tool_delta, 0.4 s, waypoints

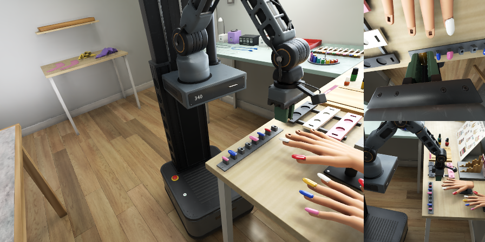R 260 372 572, 0 100 0, -82 0 -58, 15. Base. Camera 1271, -8 51 85, 99 15 0

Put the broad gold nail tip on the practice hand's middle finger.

R523514501500500500485 B500500500
